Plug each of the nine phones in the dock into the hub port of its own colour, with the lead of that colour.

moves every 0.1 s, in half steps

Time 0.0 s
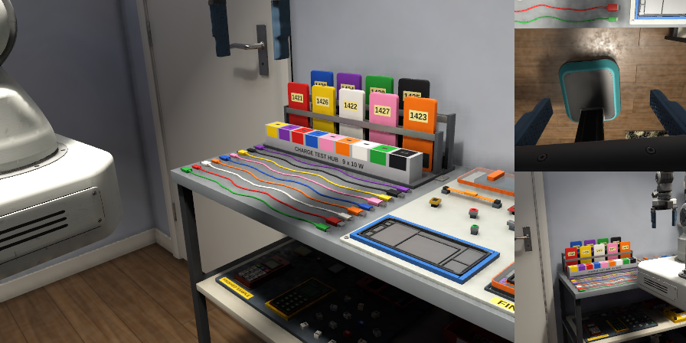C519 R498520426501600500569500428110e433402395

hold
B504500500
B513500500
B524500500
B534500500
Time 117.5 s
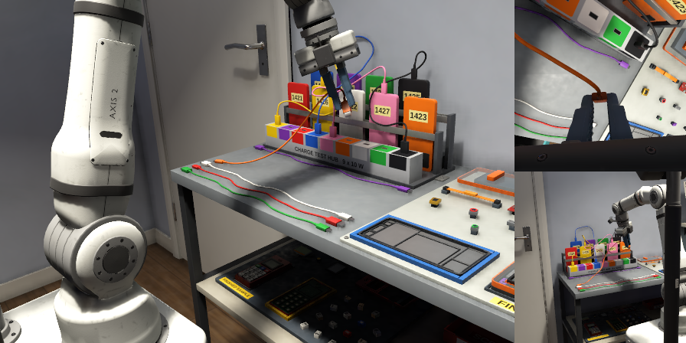C519 R540552482530595492590469471015e456484423

R505490554532522497500
R506502552534522495500
R506514552534522495500
R507524550534522495500
R509530552532522497500
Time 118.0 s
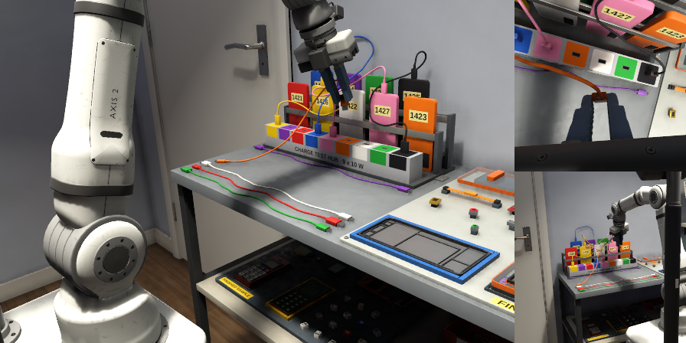C519 R541553496534593513581478446015e456484424

R509530552532522497500
R507532550532522497500
R507534545531522495500
R509542534529520494500
R511550526526518495500
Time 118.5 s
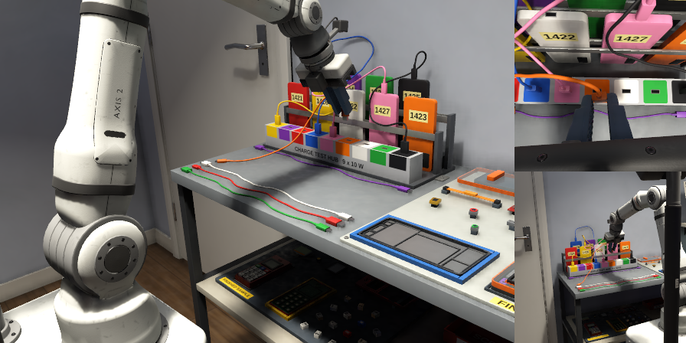C519 R544562508541586530568493427015e458484426

R511548516520512497500
R508538509511508498500
R504522501506504499500
R502508501
R500502500
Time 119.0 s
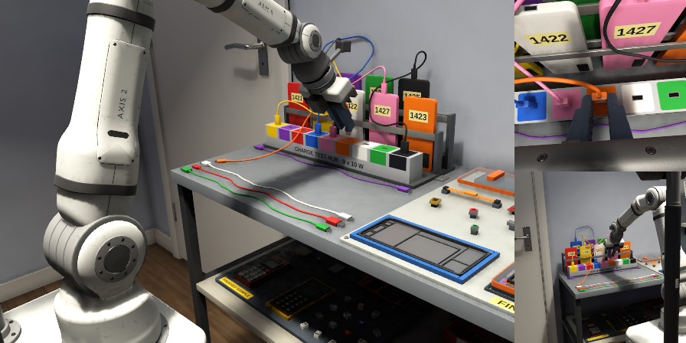C519 R546570510545582536563500422015e460485428

hold
hold
hold
R501506498
R501512498
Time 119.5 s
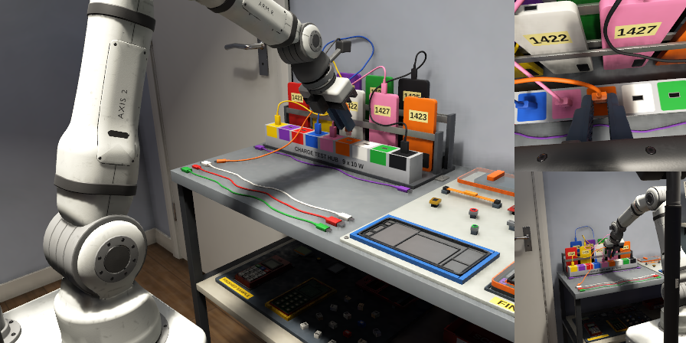C519 R546571510545582536563500422015e460485428

R501514498
R501510498
R500510500
R500510500
R500512500
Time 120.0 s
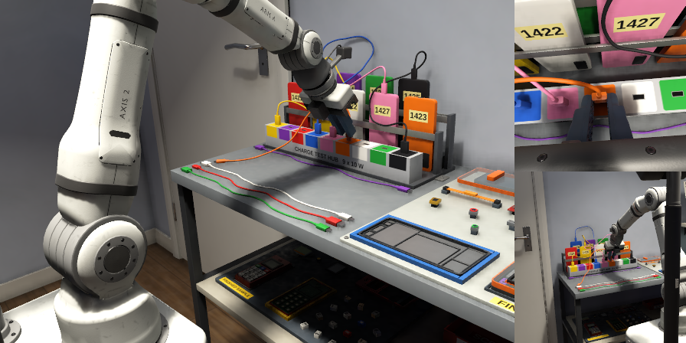C519 R546574510545582536563500422015e461486429

R500514500
R500520500
R500528500
R502532501
R502536501
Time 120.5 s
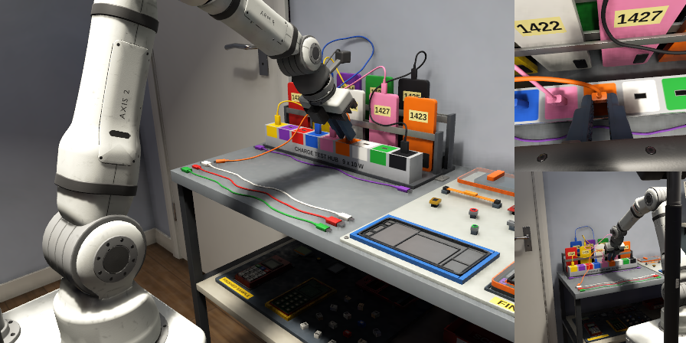C519 R546576510546581537563500422015e461486430

R502530501
R502528501
R500518500
R500506500
R500502500
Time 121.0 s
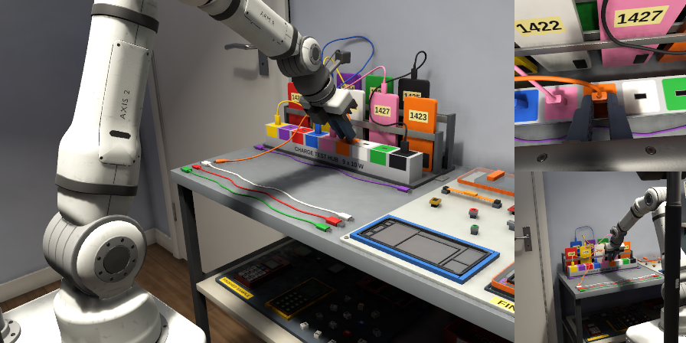C519 R546576510546581537563500422015e461486429

R498498499
hold
hold
R498498499499500502513
hold
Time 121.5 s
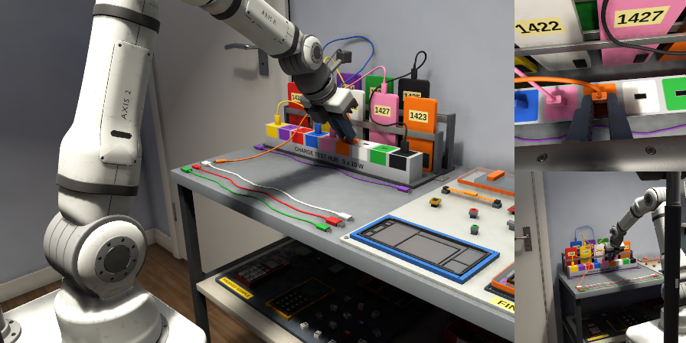C519 R546576510545582536563500422017e461486430

hold
hold
hold
hold
R496490495500500500494
R488478489
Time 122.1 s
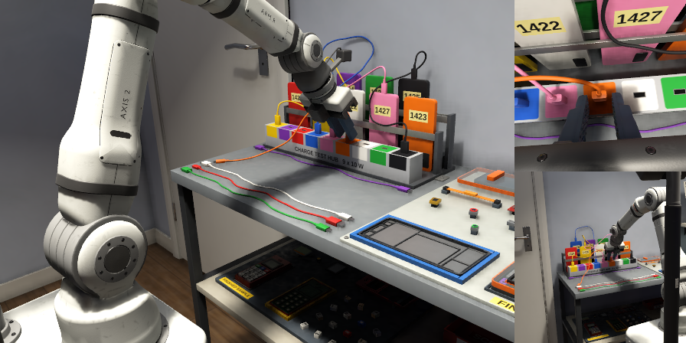C519 R545574509544582536563500422022e461486429

R476458482498502506500
R466448479496504512500
R460450487493508522500
R453466500491512528500
R449488515488512533500
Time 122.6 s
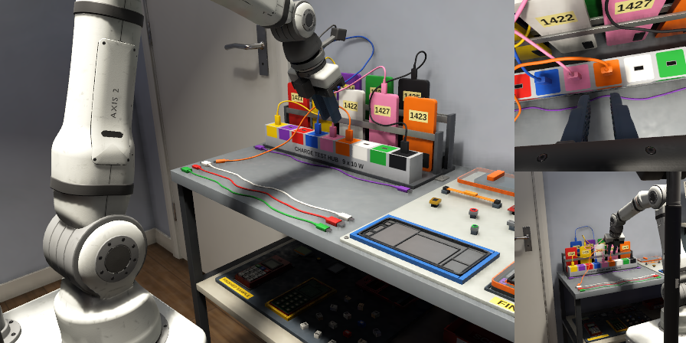C519 R537564506535589530558505419022e456484425

R446504522487512535500
R445510527488514536500
R444510528488514536500
R444508528488514536500
R446510529488512536500
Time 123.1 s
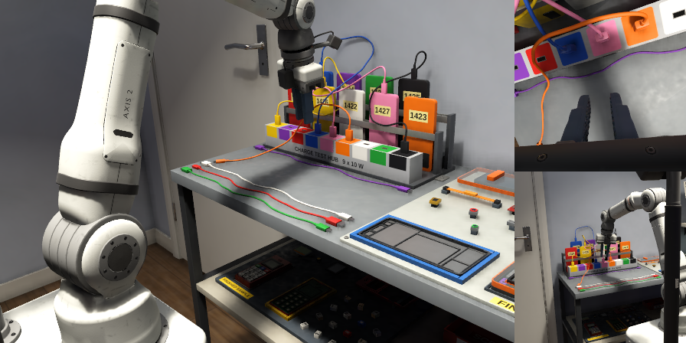C519 R521566514505599516544512411022e460487433

R447512528488512536500
R445512527488512536500
R445512527488514536500
R445512527488514536500
R445516527488514536500
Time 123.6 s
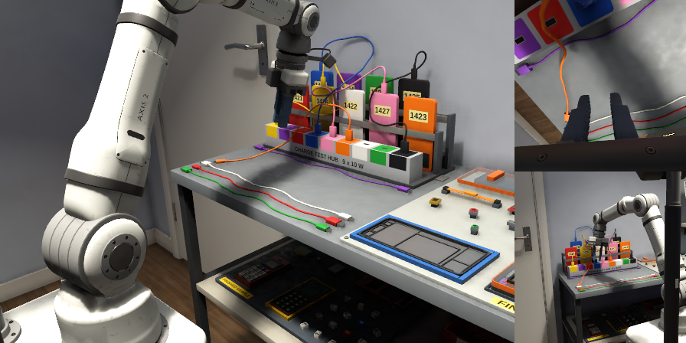C519 R507569521475597507529514405022e466492443

R447518525490514537500
R448520523490514537500
R448522523488514536500
R446522522488512536500
R446522522488512536500
